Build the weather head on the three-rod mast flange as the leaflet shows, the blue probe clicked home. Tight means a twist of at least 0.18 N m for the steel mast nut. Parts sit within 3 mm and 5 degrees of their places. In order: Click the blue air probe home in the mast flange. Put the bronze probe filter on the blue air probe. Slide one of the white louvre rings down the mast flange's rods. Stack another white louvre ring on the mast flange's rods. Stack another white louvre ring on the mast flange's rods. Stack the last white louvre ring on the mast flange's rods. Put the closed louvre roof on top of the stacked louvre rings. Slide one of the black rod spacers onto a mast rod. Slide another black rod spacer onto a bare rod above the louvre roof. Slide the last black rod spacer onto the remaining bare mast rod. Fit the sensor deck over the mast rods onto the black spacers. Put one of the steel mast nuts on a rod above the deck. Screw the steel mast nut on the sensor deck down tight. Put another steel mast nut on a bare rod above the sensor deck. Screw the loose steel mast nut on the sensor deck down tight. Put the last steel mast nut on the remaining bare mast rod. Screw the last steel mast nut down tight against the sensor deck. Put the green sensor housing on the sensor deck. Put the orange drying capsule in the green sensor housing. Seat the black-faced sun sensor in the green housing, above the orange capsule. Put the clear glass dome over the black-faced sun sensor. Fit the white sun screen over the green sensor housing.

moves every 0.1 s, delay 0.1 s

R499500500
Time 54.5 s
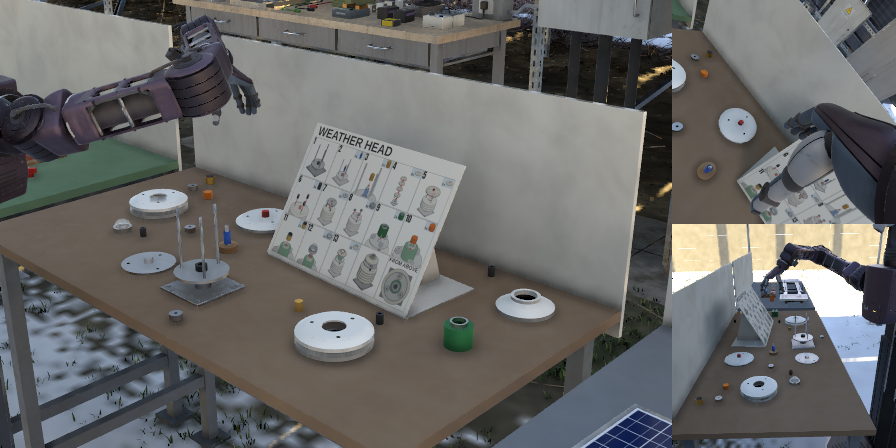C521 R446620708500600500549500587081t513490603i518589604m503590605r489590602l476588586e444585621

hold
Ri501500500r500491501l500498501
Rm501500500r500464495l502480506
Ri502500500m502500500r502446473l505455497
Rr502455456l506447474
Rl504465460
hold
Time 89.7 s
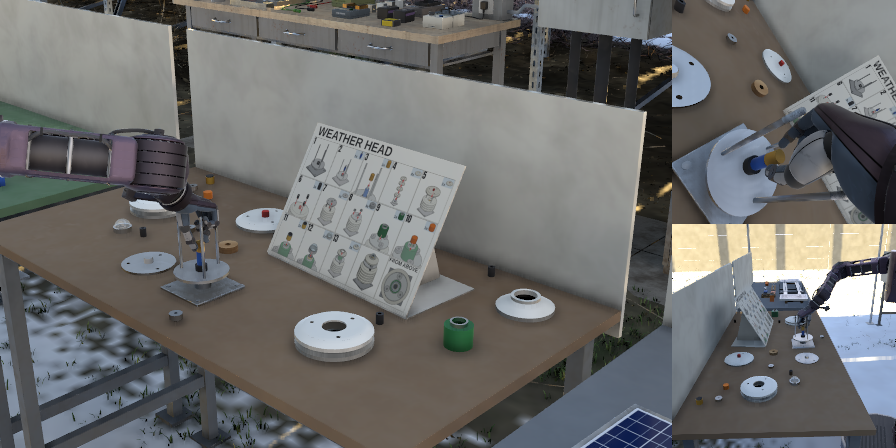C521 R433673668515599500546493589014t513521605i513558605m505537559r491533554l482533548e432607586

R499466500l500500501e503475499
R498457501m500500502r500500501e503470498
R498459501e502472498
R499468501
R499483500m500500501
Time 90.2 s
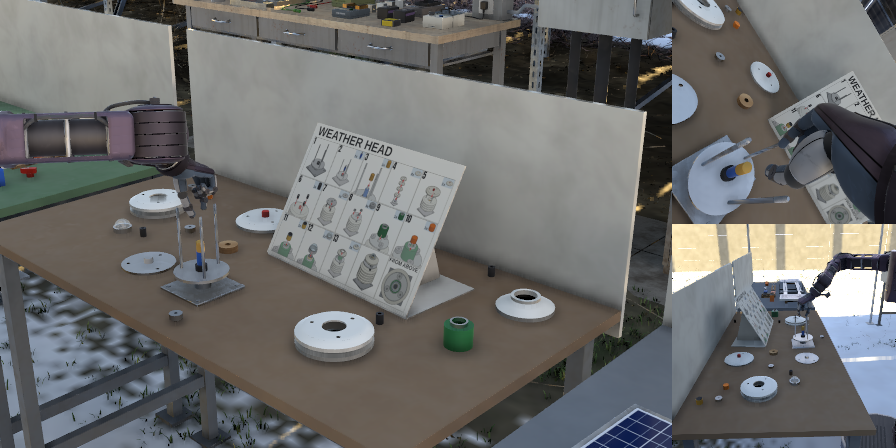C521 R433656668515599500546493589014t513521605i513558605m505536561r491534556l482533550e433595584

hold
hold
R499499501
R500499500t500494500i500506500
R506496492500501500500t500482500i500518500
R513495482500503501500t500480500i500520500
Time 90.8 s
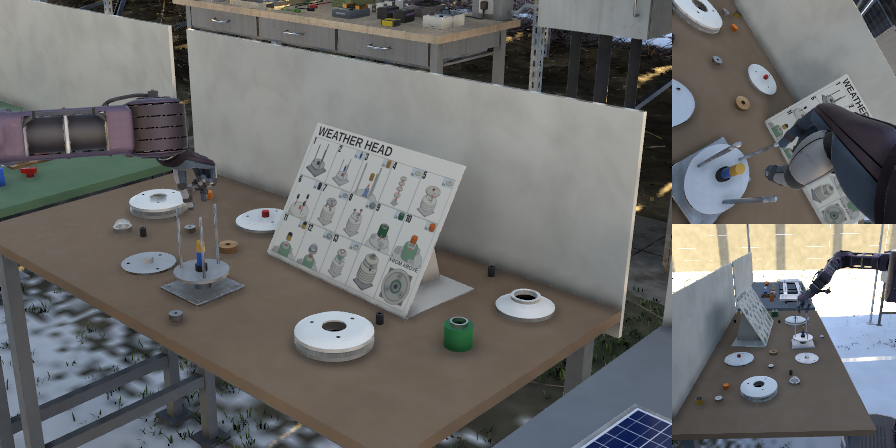C521 R433651668515599500546494589017t513518605i513561605m506536562r491534556l482533550e433592584

R522502472501504501500
R528512465501504502500
R531518461501505502500e500507462
R531519460501506502500
R531518461501506502500
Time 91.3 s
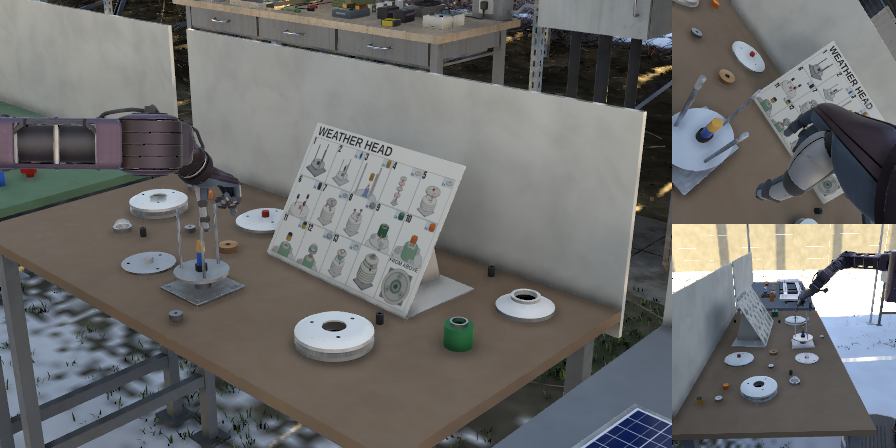C521 R448656650512599500553494585045t513500605i513578605m505536562r491534556l482533550e434594568

R531518461501505501500
R531518461501505501500
R532518461501505502500e494504477
R532517461501505502500e494502480
R532517461501506501500e494502482
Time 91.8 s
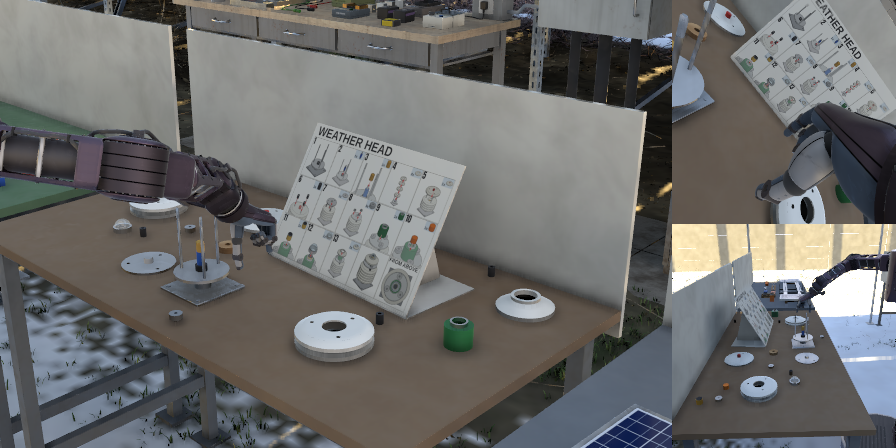C521 R465666630508600501561494579045t513500605i513579605m505536562r491534556l482533550e431598551

R531518461501506501500
R531517461501505502500
R531518461501505502500
R531518462501506501500
R524519470500504501500
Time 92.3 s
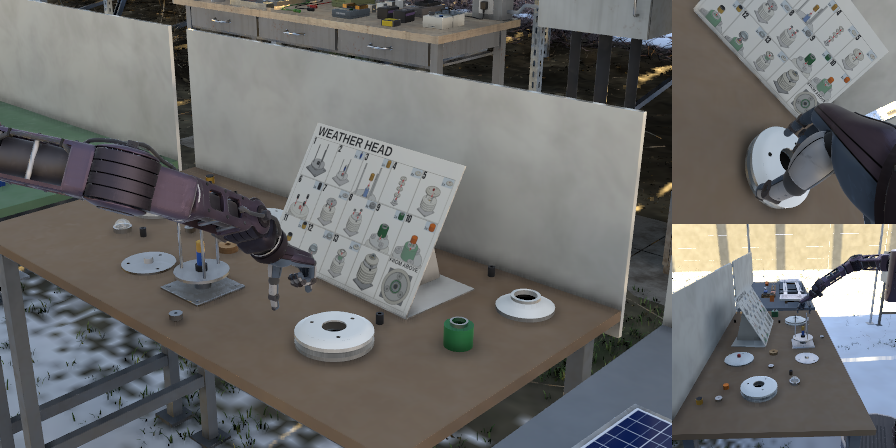C521 R482676609505600503569495572045t513500605i513579605m505536562r491534556l482533550e429599545

R516518480500503501500
R508511491
R501504498
hold
R498499501
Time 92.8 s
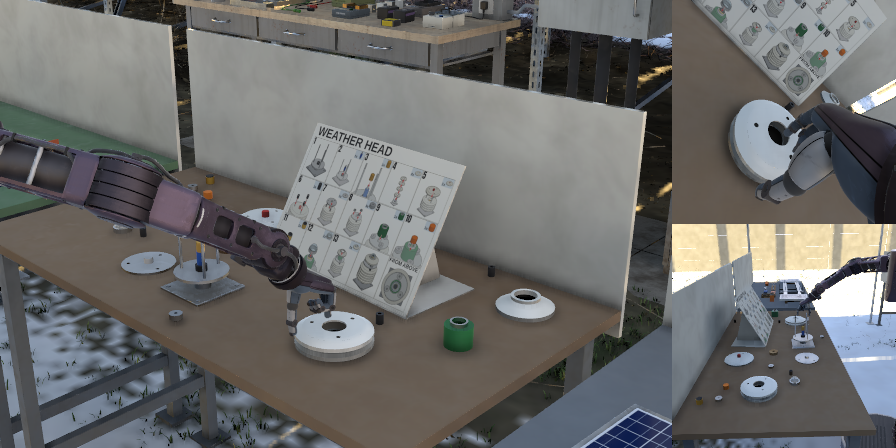C521 R489682601503600503572495570045t513500605i513579605m505536562r491534556l482533550e429604546

R499500501
R499509501500500499500
R499518501
R498521501
R499517500
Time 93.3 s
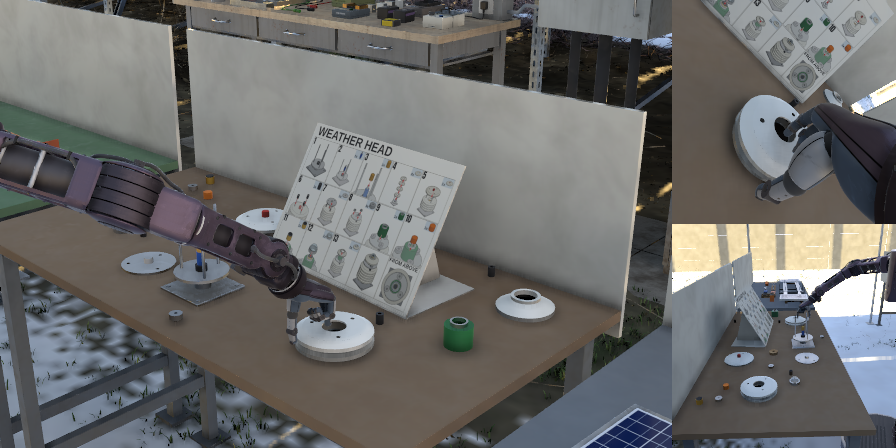C521 R489687601504600503572495570045t513500605i513579605m505536562r491534556l482533550e429607547

R499509500
R498503500
hold
hold
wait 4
R498498501
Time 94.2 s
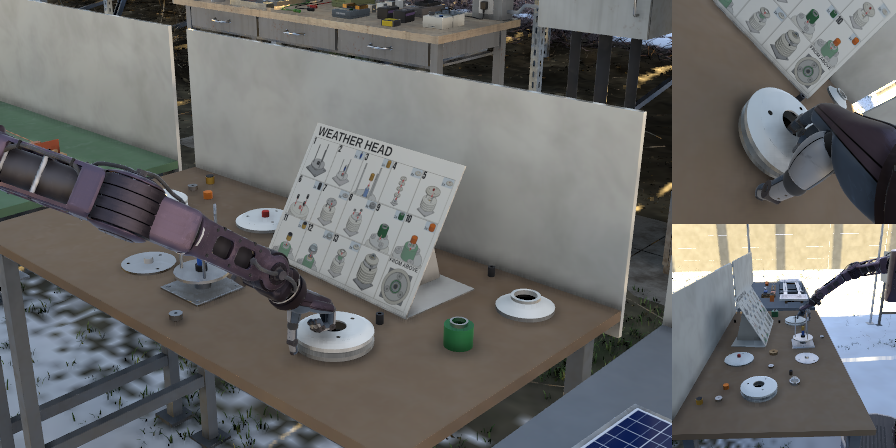C521 R489691601504600503572495570045t513500605i513579605m505536562r491534556l482533550e429610549

hold
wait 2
Rt501509500
Rt501513501
Rt501513501
Rt501513500
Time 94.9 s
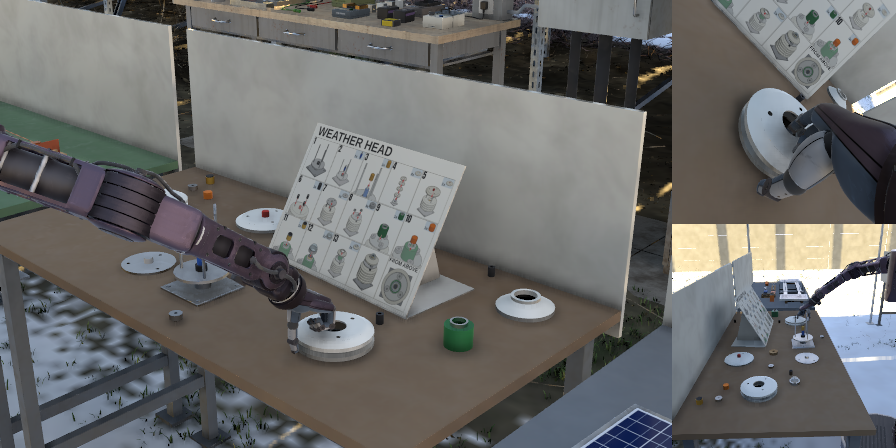C521 R489691601504600503572495570039t513506605i513579605m505536562r491534556l482533550e429610549

Rt501513500
Rt501513499
Rt502513499
Rt501513498
Rt500513497
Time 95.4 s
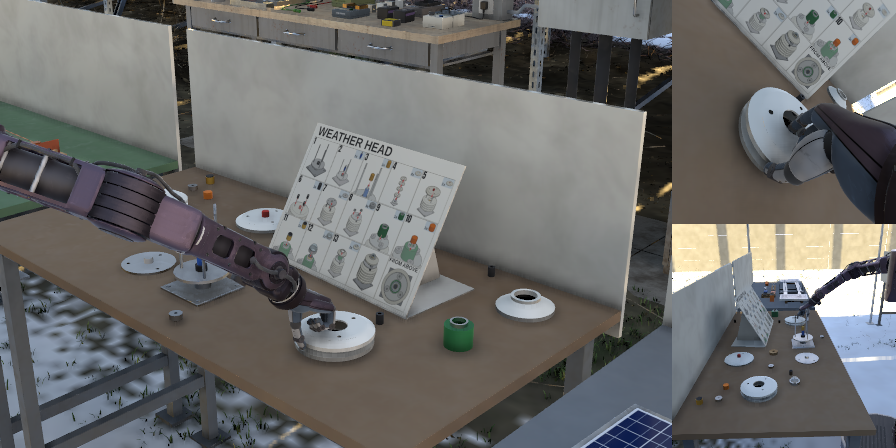C521 R489691601504600503572495570023t515523605i513580605m505536562r491534556l482533550e429610549

Rt498513497
Rt498513497
Rt499513496
Rt500513496
R499493500e501494498
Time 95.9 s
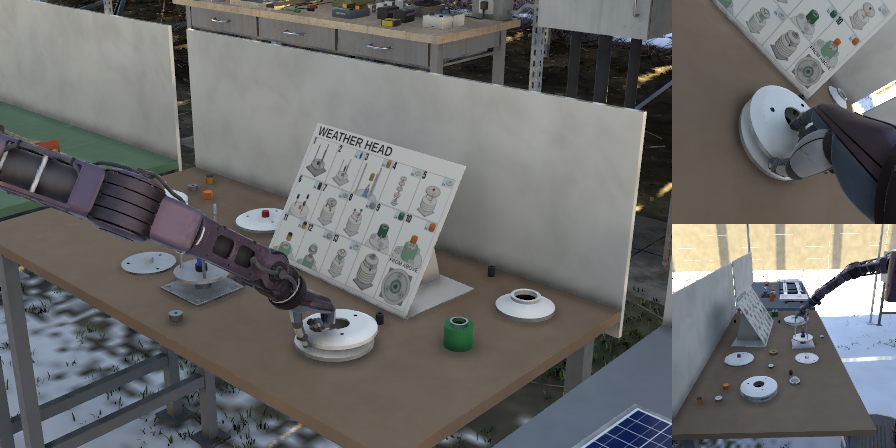C521 R489691601504600503572495570019t513530605i513586604m505536562r491534556l482533550e429610549

R498487500e501488496
R498484501e500490494
R498486501e500492495
R498491501e500494497
Re500497499
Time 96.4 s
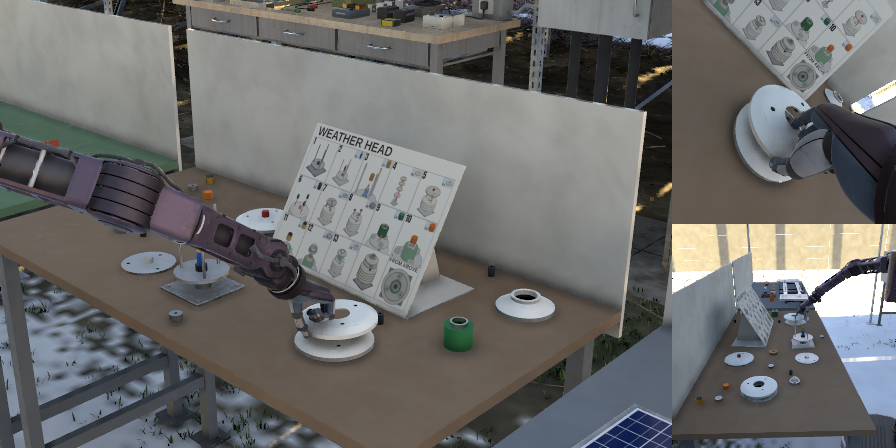C521 R489686601504600503572495570018t512531604i513587603m505536562r491534556l482533550e429606547

hold
hold
R498481501
R496464503
R485459512500499500500
